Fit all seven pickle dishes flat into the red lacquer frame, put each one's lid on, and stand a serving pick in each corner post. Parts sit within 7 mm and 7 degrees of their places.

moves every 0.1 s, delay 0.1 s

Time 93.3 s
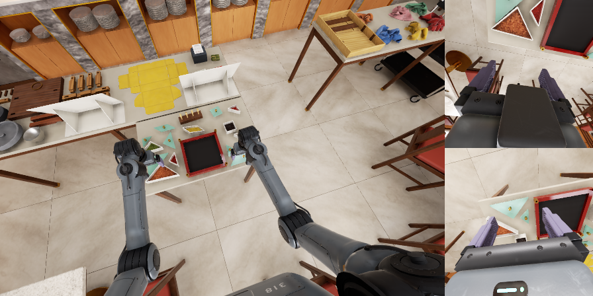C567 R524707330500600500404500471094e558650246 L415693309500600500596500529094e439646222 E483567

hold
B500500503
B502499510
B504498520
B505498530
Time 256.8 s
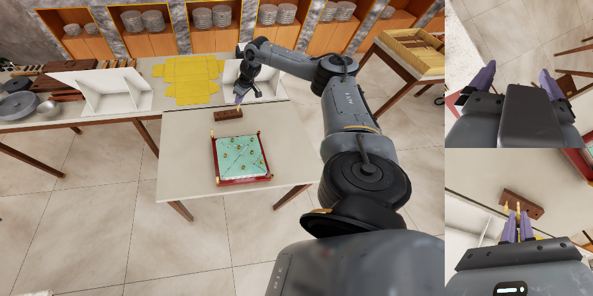C559 R520653416484598513438501421011e575570354 L334621259457587525549500587094e430607202 E439558

R540501452499488501500
R539501453499488500500e550480473
R538501455499489500500
R530503463499491501500
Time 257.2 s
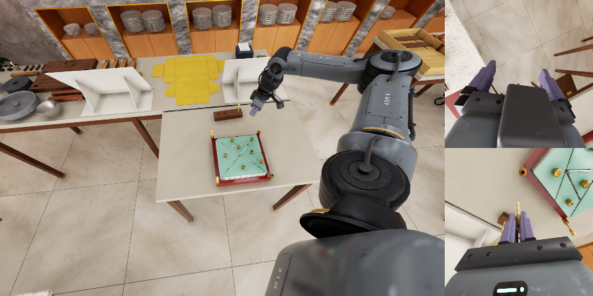C559 R538653396482598510453501412011e599561344 L334621259457587525549500587094e430607202 E439558

R522505473499493500500
R511507487
R503509497500499500500
R500507500
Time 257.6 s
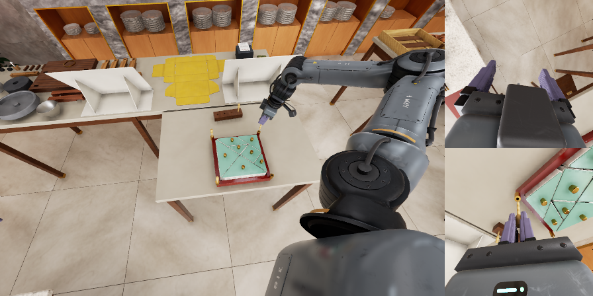C559 R546656386481598508461500408011e609556336 L334621259457587524549500587094e430607202 E439558

R500504500
hold
R500501500
hold
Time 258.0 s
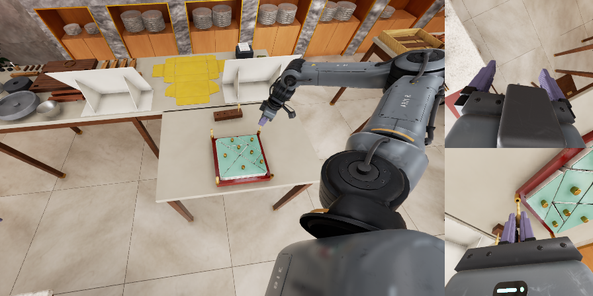C559 R546657386481598508461500408011e609557336 L334621259456587524549500587094e430607202 E439558

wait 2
R500501501
R500502501
R499504500
R500505500
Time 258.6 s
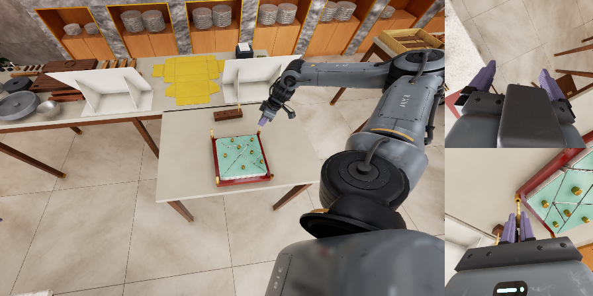C559 R546658386481598508461500408011e609557336 L334621259456587524549500587094e430607202 E439558

R500505500
R500505500
R500505500
R500504500
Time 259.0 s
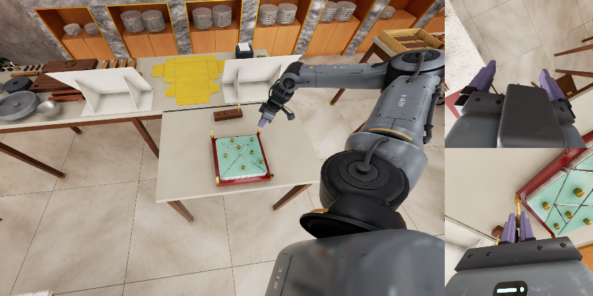C559 R546660386481598508461500408011e608557337 L334621259456587524549500587094e430607202 E439558

R500504500
R500505500
R500505500
R500505500
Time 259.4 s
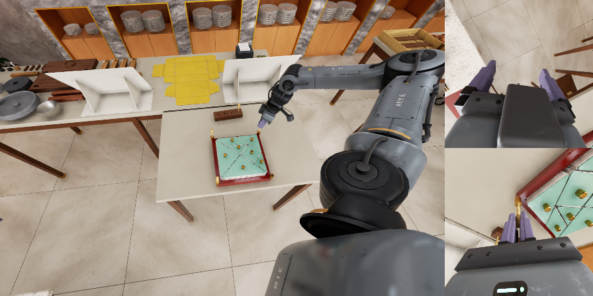C559 R545662386481598508461500408011e607558338 L334621259456587524549500587094e430607202 E439558

R500505500
R500505500
R500505500
R500505500
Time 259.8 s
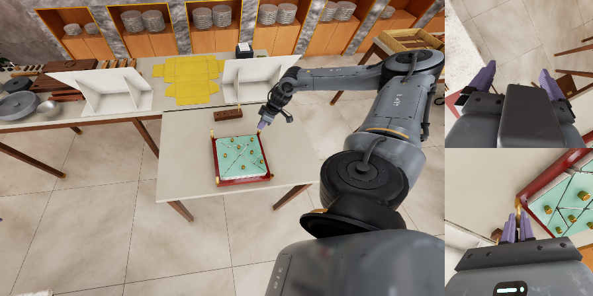C559 R546665386481598508461500408011e607558338 L334621259456587524549500587094e430607202 E439558

R500504500
R500502500
R500501500
hold
hold
R500501500500500500515
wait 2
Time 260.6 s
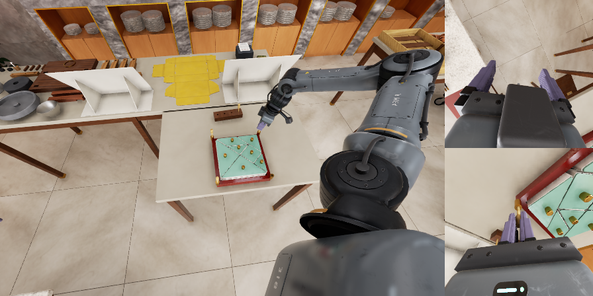C559 R545666386481598508461500408011e606558339 L334621259456587524549500587094e430607202 E439558

hold
hold
hold
R500496500
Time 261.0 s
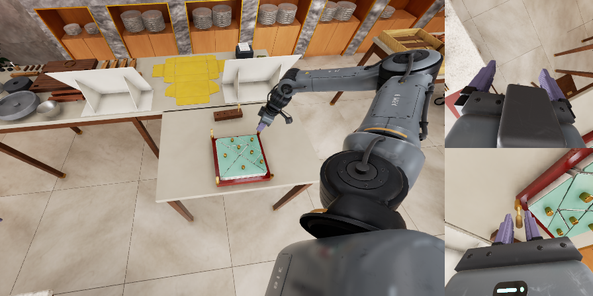C559 R546666386481598508461500408026e606558339 L334621259456587524549500587094e430607202 E439558

R500488500
R499480501
R498474503500500500503
R492478514501503501500
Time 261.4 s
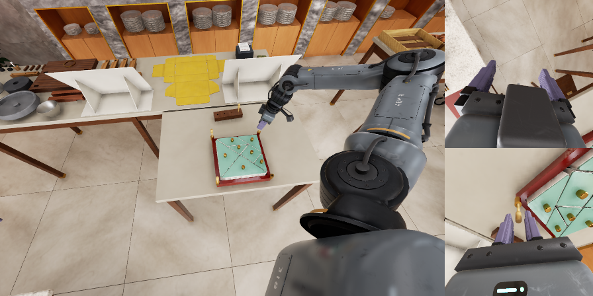C559 R545661386481598508461500408026e607557337 L334621259456587524549500587094e430607202 E439558

R483489531502506503500
R473497545502508505500
R467499555503510506500
R466500559504511506500
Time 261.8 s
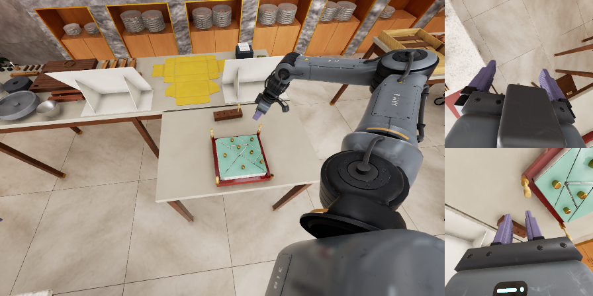C559 R538655399478597512454500411029e602560342 L334621259456587524549500587094e430607202 E439558

R466500560504511506500
R470501552504510505500
R477503539503508504500
R487508524503505502500
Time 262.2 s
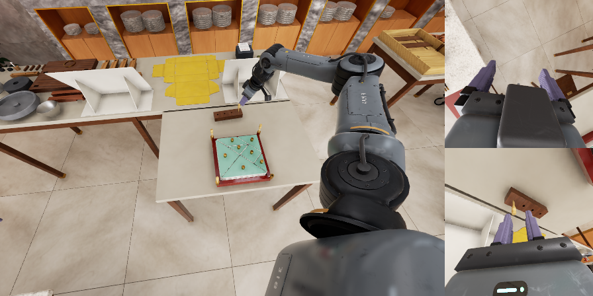C559 R523656425471593521439499421029e582569352 L334621259456587524549500587094e430607202 E439558

R495514511
R500516503
R501512500
R500506500
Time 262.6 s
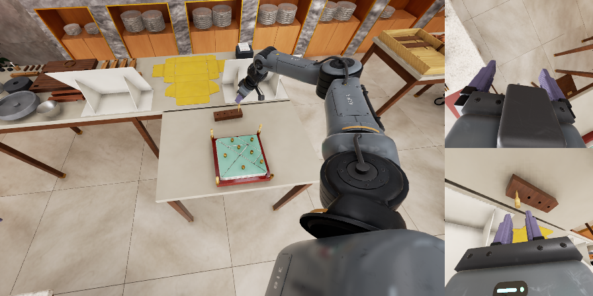C559 R521660430471593524437500423029e578572353 L334621259456587524549500587094e430607202 E439558

R500502500
hold
hold
hold
R500502500500502500500
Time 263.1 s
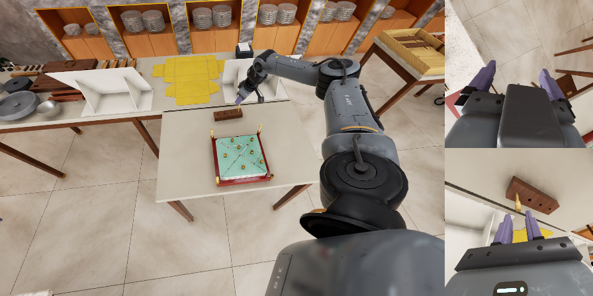C559 R521662430471593524437500423029e578572353 L334621259456587524549500587094e430607202 E439558

R500505501500503500500
R500511500500502500500
R500517500
R500519500
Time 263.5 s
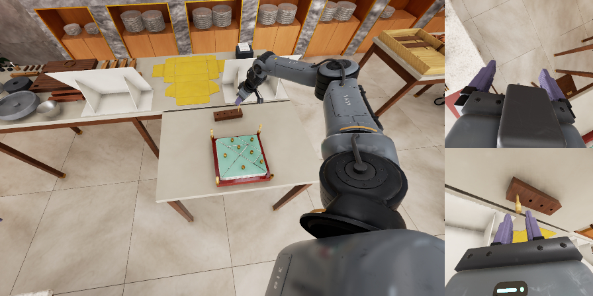C559 R521665430472593525435500424029e578573354 L334621259456587524549500587094e430607202 E439558

R500518500500500500471
R500513500
R500507500
hold
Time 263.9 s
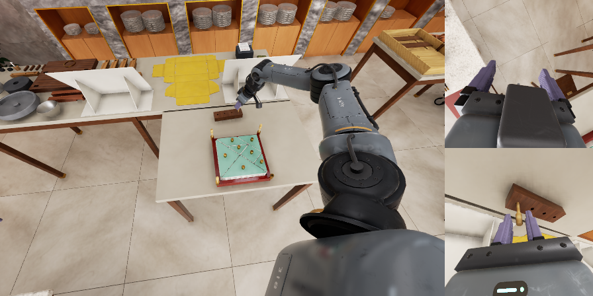C559 R521672430472593525434500424029e575576354 L334621259456587524549500587094e430607202 E439558

hold
R500500500
hold
hold
hold
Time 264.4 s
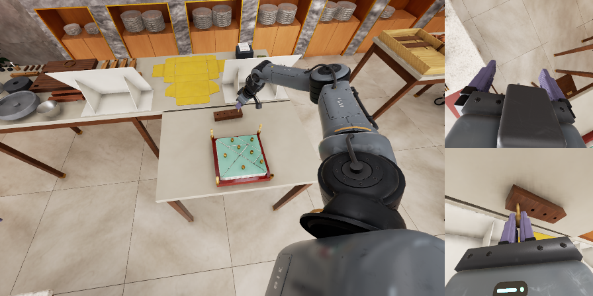C559 R521673430472593525434500424011e575576354 L334621259456587524549500587094e430607202 E439558

R500495500
R500486500
R500472500
R501460499
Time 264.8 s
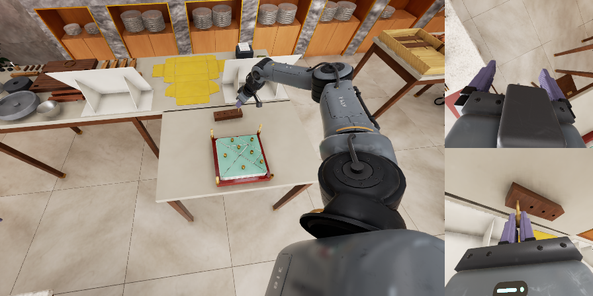C559 R521668430472593525435500424011e576575354 L334621259456587524549500587094e430607202 E439558

R503457491499495500500
R505463480499488500500
R510478463500479500500
R514490448500470500500e538485483
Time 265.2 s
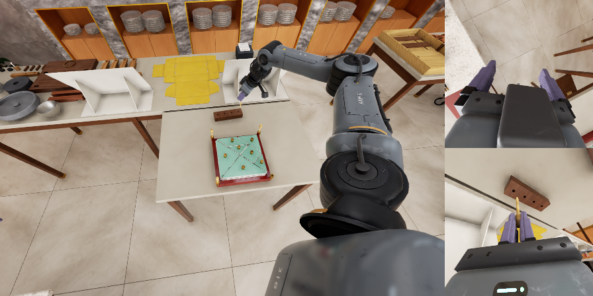C559 R522651424469593521444500417011e584568351 L334621259456587525549500587094e430607202 E439558

R517498439499465500500e537487481
R517500436499464500500
R518501436499464500500
R519502436499463500500
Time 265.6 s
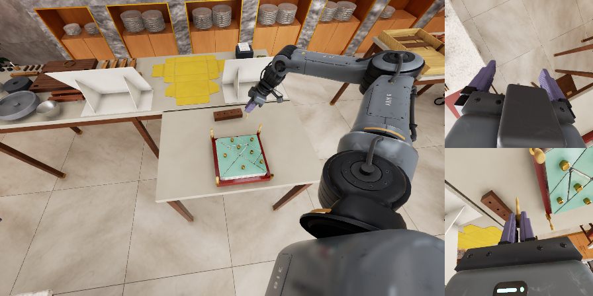C559 R529650397463593504493501400011e601561343 L334621259457587525549500587094e430607202 E439558

R519501436499463500500
R519500436499463500500
R520501437499463500500e516490485
R520501437499464500500
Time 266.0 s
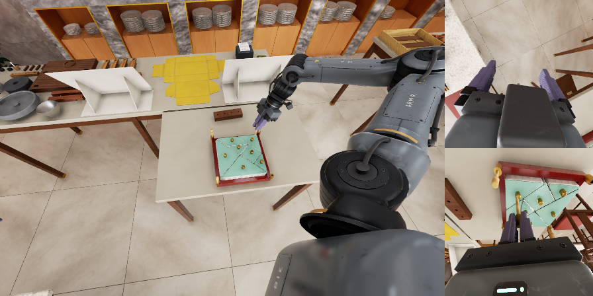C559 R538650369467593483546501411011e610555335 L334621259457587525549500587094e430607202 E439558

R520501437499464500500
R522501438499463500500
R522500439499463500500
R521501441499465500500
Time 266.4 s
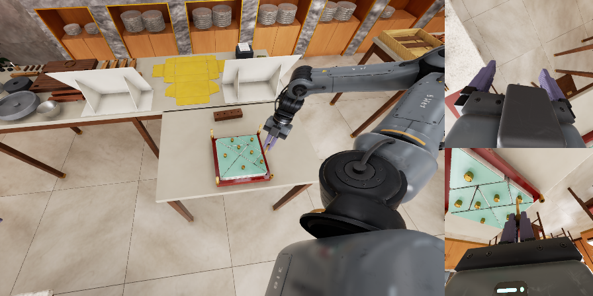C559 R547650342481593468586500449011e615550329 L334621259457587525549500587094e430607202 E439558

R516504452499472500500e501495497
R512507467500480500500
R506512483500489500500
R502515494
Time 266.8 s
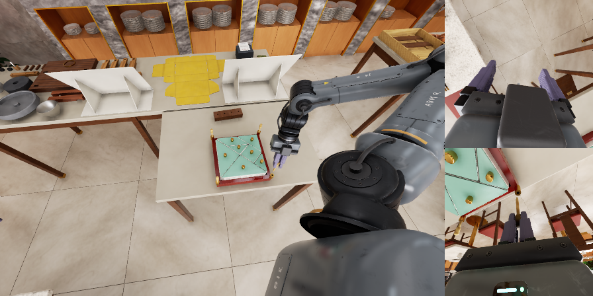C559 R553652323494593463599500485011e616546327 L334621259457587524549500587094e430607202 E439558

R500512499
R500507500
R500504500
hold
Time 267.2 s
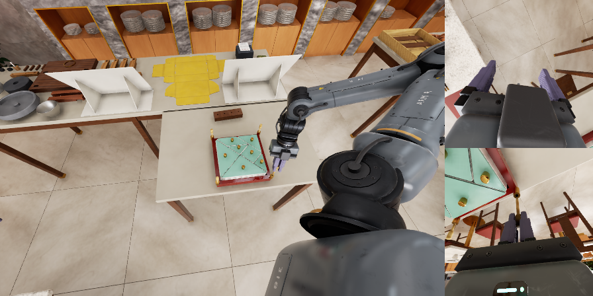C559 R553657323495593463599500486011e614548330 L334621259456587524549500587094e430607202 E439558

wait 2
R500501500
R500502499
R500504499
R500505499
